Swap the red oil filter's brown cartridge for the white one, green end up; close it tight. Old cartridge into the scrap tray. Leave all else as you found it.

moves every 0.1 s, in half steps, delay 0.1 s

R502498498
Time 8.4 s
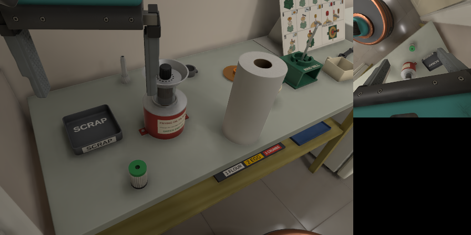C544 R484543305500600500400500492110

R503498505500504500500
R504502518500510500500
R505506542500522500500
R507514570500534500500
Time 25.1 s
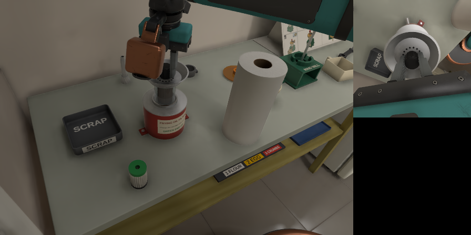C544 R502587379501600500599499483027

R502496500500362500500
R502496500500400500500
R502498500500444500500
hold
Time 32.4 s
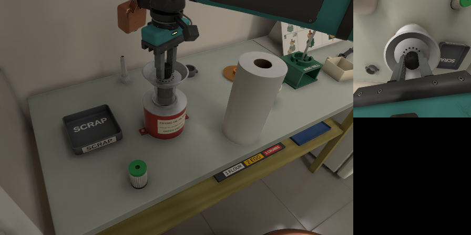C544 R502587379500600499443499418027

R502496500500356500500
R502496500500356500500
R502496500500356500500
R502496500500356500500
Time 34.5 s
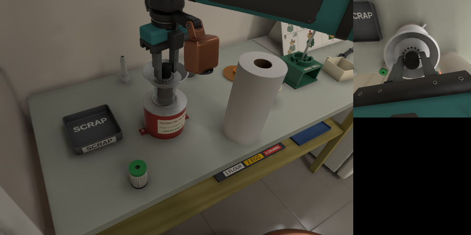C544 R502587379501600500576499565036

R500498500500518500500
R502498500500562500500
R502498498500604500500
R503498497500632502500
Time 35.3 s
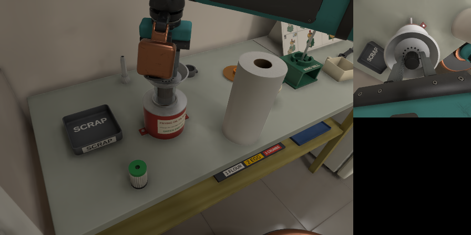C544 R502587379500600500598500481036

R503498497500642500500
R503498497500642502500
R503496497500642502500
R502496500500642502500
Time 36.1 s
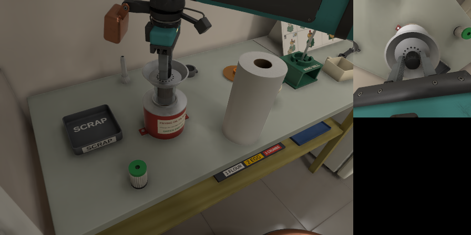C544 R502587379500600499471499404036

R502496498502642500500
R502496498500642500500
R502498498500642500500
R502498498500642500500
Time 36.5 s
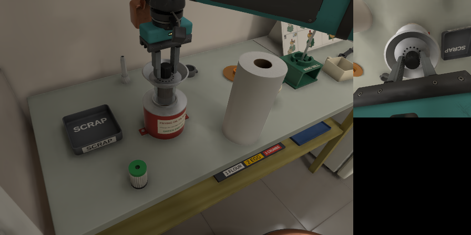C544 R502587379500600500409500458036

R502498498500642500500
R502496498500642500500
R502496500500642500500
R502498500500642500500
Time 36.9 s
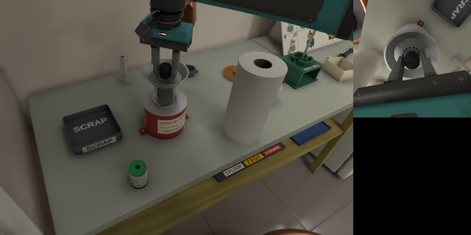C544 R502587379499600500408499539036

R504498499500642500500
R503498497500642500500
R503496497500642498500
R502498498500642498500
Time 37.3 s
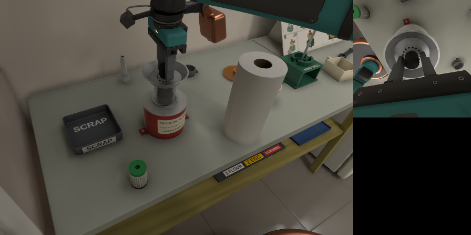C544 R502587379499600501467499594036

R502498498500626500500
R502498498500582500500
R502496498500540500500
hold
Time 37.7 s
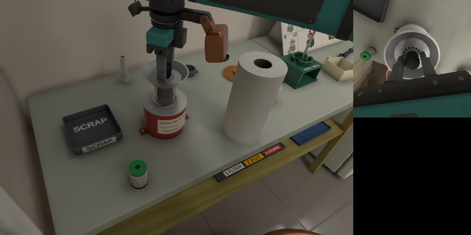C544 R502587379500600501539499592036

R502498500500502500464
hold
hold
hold
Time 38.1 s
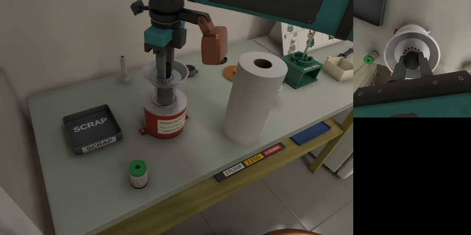C544 R502587379501600501543499590028

R504496499500482502500
R504496499500440500500
R504496499500396500500
R504496499500370500500
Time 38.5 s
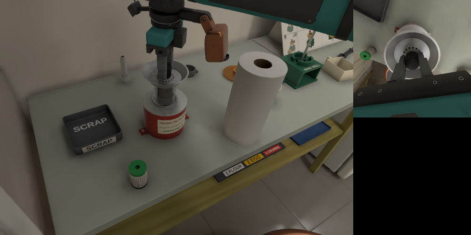C544 R502587379500600501526499597028

R504496499500360500500
R504496499500358500500
R504496499500356500500
R504496499500356500500
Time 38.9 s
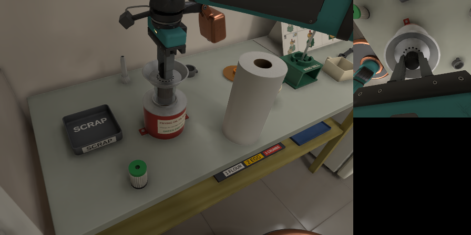C544 R502587379500600501449499586028

R504496499500356500500
R502496500500356500500
R502496500500356500500
R502496500500356500500
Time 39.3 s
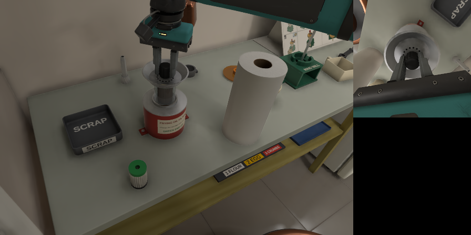C544 R502587379499600500402499519028

R502496500500356500500
R502496500500356500500
R502496500502356500500
R502496500502356500500
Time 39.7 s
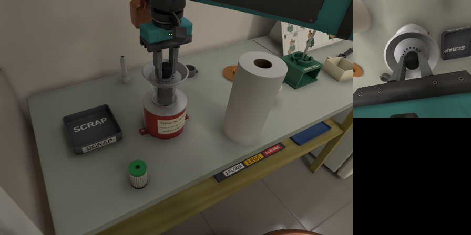C544 R502587379499600499420499440028

R502496500502356500500
R502496500502356500500
R502496500502356500500
R502496500500356500500
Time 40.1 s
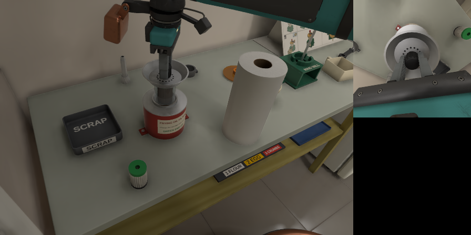C544 R502587379500600499492499400028

R502496500500358500500
R502496500500358500500
R502494500500358500500
R502494500500358500500
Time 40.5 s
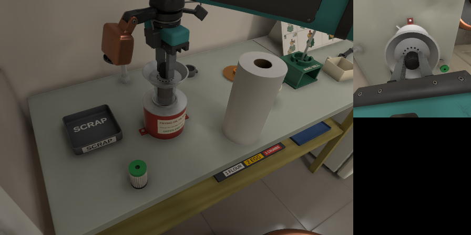C544 R502587379501600499561499420028

R502494498500358500500
R502492498500358500500
R502492498500358500500
R502494498500358500500
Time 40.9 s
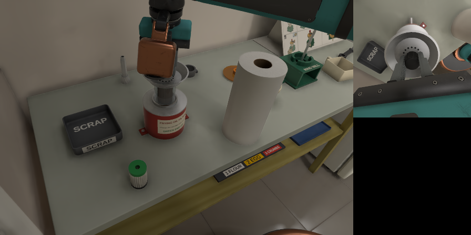C544 R502587379501600500600499492028

R502494500500374500500
R504496499500418500500
R503496497500460500500
hold
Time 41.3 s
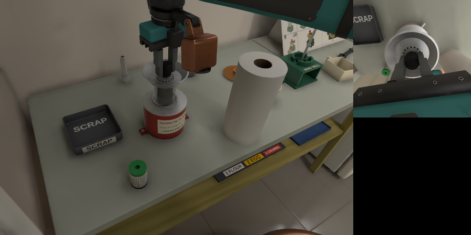C544 R502586379500600500580500560028

hold
hold
R502484498
R499472496
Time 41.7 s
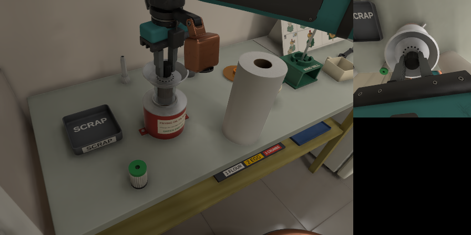C544 R502586379500600500576500565028

R488458482500504500500
R474456465500508500500
R449466437502520500500
R431480417500534500500
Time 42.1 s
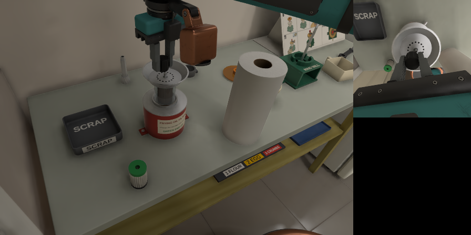C544 R500581377501600500578500563028

R417498402500548502500
R414512398500556502500
R417534402500560502500
R424556408498562502500
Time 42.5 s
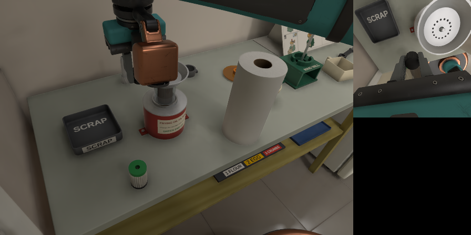C544 R486580360501600501592499538028

R436582422498564502500
R447600436498564502500
R461618451498564500500
R471626463498562500500
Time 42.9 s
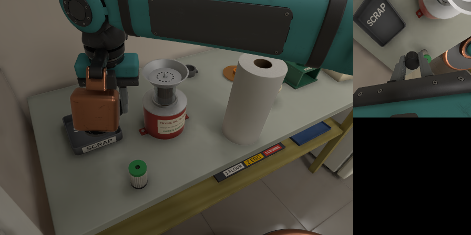C544 R476591348501600501600499507028

R482632475500558500500
R490628484500550502500
R496610491500534502500
R499588494500520502500
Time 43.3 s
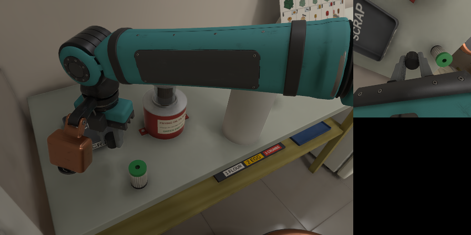C544 R472616343501600500595499470028

R501560496
R502538498
R502518498
hold
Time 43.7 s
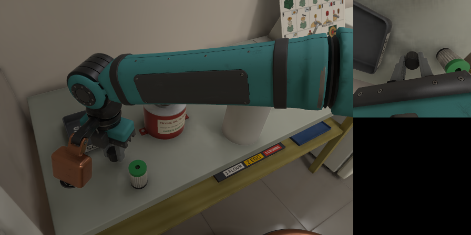C544 R472627343501600500593499464028

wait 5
R502496500
hold
hold
R502510500
R502522500
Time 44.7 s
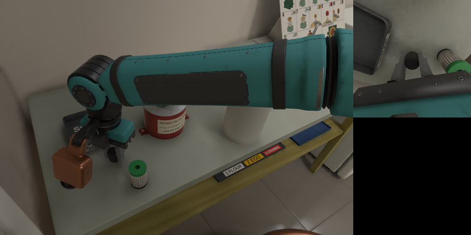C544 R472627343501600500593499464028

R502528500
R502524500498500502500
R504514499
hold
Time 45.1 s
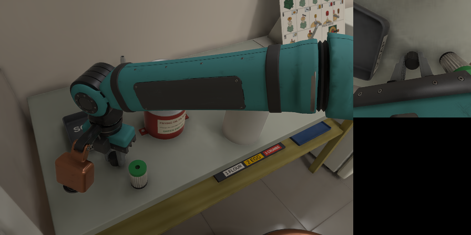C544 R472632343500600500593500464028

hold
hold
R502498498
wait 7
R502496500500500500519
hold
hold
hold
R502498498
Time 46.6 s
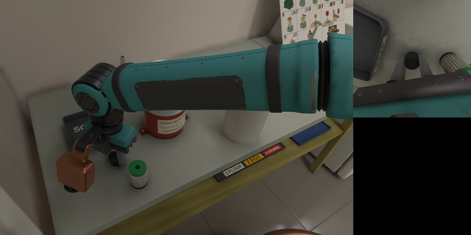C544 R472632343500600499593500464028

hold
hold
hold
R502486500
R502474500
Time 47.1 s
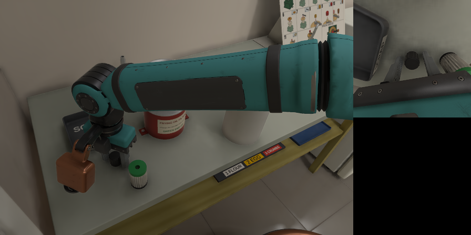C544 R472632343500600499593500464047

R502454500
R504436499502502500500
R511414502505506503500
R518398506510510508500
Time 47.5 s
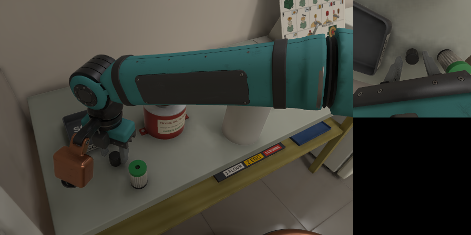C544 R472626343500600500593500464047

R534388513518518515500
R549386520525528521500
R568392528531534528500
R579400532532536532474
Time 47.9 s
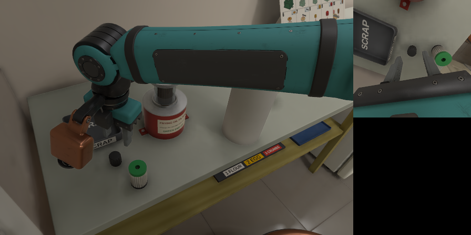C544 R476609345493599508589510456047

R590410536532536534500
R596416538531536536500
R603424539529534539500
R605428540527532539500
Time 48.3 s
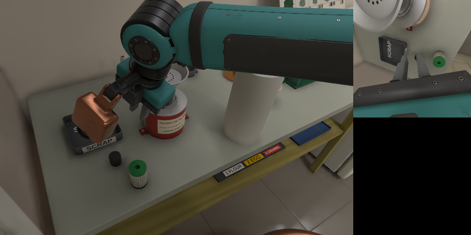C544 R490593352478593528574535442021

R603434541524528536500
R597444542519524531500
R577464542513516522500
R552488540509510512500
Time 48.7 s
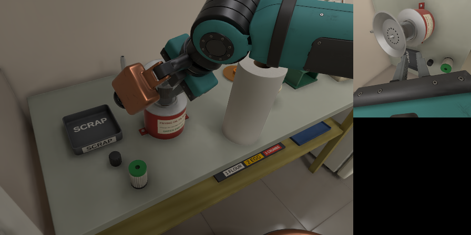C544 R507582359466582545553557437021

R522512534505504505500
R500528529
R487534525
R484536522
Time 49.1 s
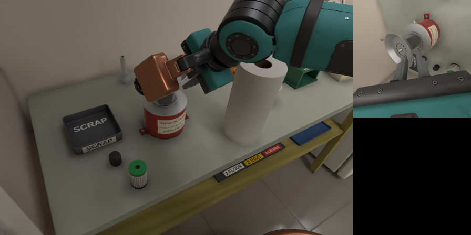C544 R513582366463579549547562437021

R486530519
R490522512
R495510507
R500502500500500500479
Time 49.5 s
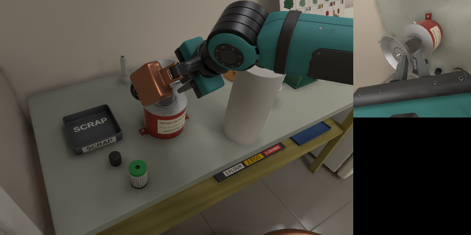C544 R510588370463579550547562437021

hold
R502498498
hold
hold
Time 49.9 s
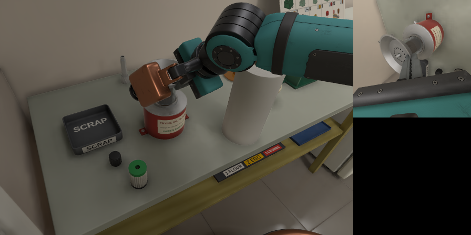C544 R510589370463578550547562437002

hold
R502484498
R502468498
R502442498
R503426497
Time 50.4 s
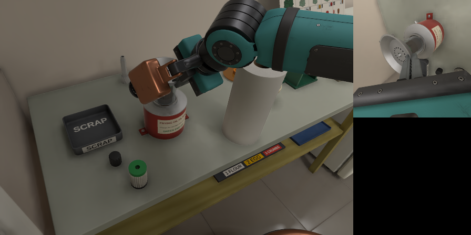C544 R509586370463579549547562437002

R503414497
R502410500
R502410500
R504412499
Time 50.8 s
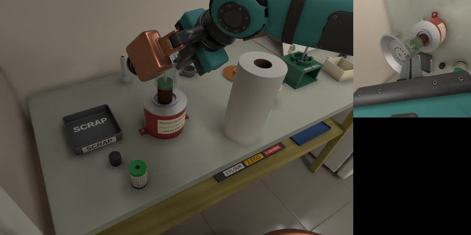C544 R510572370463579549547561437002

R510420492
R518434482500498502500
R535470466500494500500
R555508451500490500500
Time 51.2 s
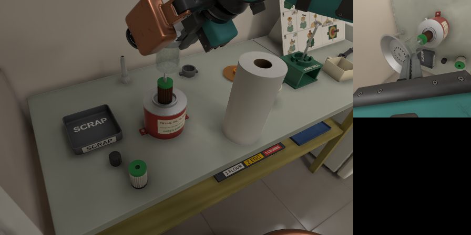C544 R511560369463579549547561437002

R568548438500484500500
R573574431500480500500
R573592431500478500500
R569602434500478500500
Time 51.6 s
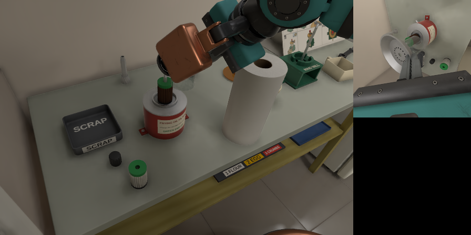C544 R521566360459579546552562441002

R564608439500478500500
R557614444500478500500
R547618453500478500500
R537620461500480502500
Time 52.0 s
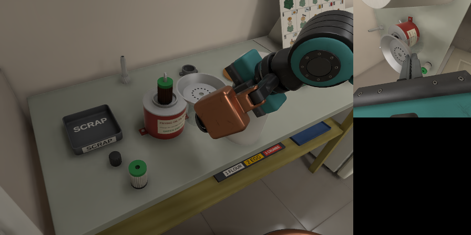C544 R533587349453579540560562450002

R525608472500486502500
R515590482500492500500
R507564492500496500500
R502542498
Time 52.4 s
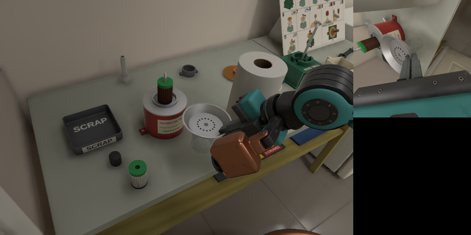C544 R537605345449578536564562455002

R500520498
hold
hold
hold
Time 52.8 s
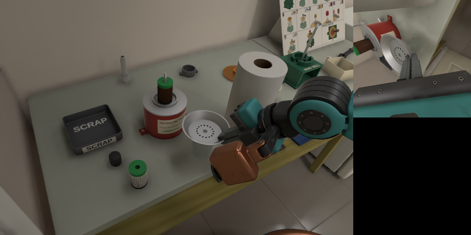C544 R537609345449578536564562455002

hold
hold
hold
R498500498
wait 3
R500510498502500500500
R498520498503500497500
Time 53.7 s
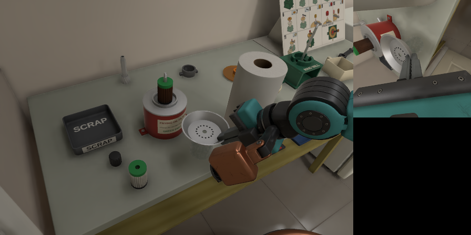C544 R537609345449578536564562455002

R498526498
R496522499
R498514498
R500506498
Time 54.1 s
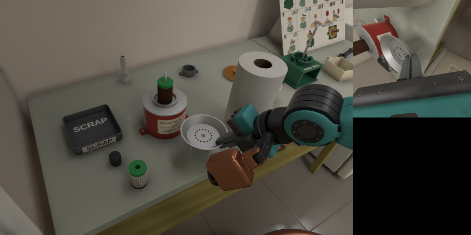C544 R537613345450578537565562456002

hold
hold
R500498498500500500500
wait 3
R500498500500500500519
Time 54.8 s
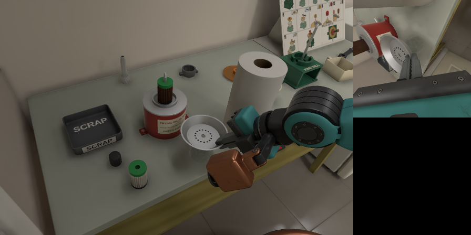C544 R537613345450578537565563456002

hold
hold
R500500498
hold
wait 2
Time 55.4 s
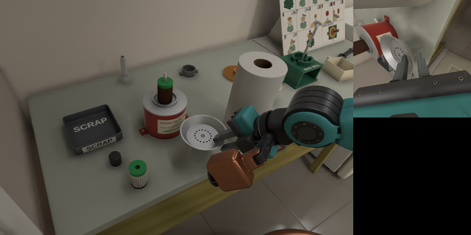C544 R537613345450578537565563456021

R505490493500500498500
R512480489500500498540
R519462486500502500500
R518448488497506503500
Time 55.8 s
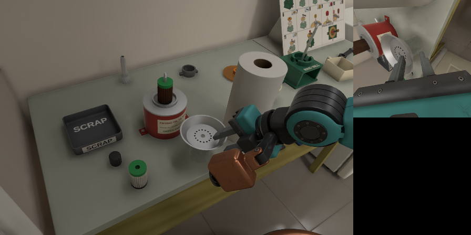C544 R538612344450578537565562456044

R499438506490518510500
R477434527482532518500
R458442544473546528500
R452448552468556534500
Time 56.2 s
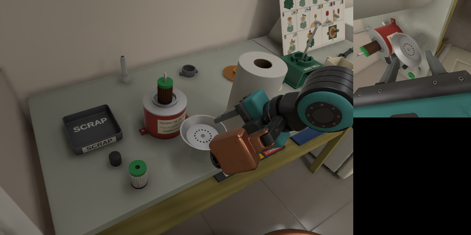C544 R537602346449578538555563445061

R450456552465560536500
R450460552463562539500
R450462552463560539500
R450462552464560541500
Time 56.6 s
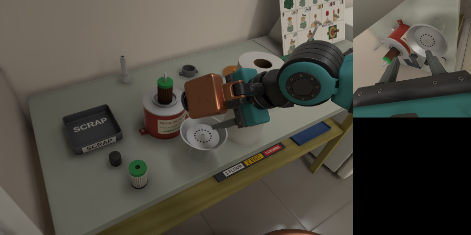C544 R530595353448576539523557421061

R450464552464558541500
R450464552464558541500
R448466552462558541500
R448472552462556539500
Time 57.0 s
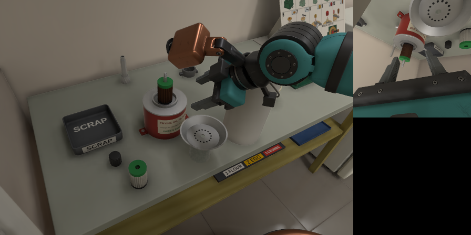C544 R520588363444572542477535409061

R455486545465550536500
R463506537472544531500
R468528530479534525500
R465546528484524520500
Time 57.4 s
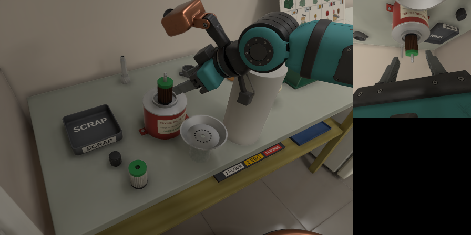C544 R512587371443569544446509416061

R465548528490514512500
R469544525
R472534522
R474532520
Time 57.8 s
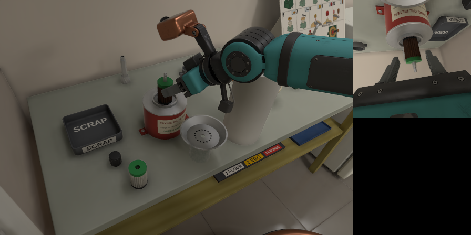C544 R506595376442568545439500421061

R474530520
R474530520
R479524517
R486516511
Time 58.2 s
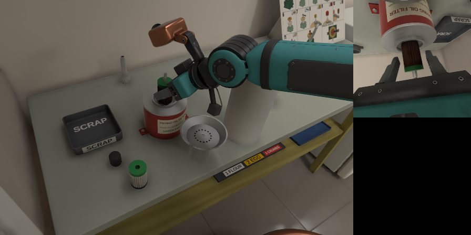C544 R502601379442568545439500421061

hold
R498502500500500500467
hold
hold
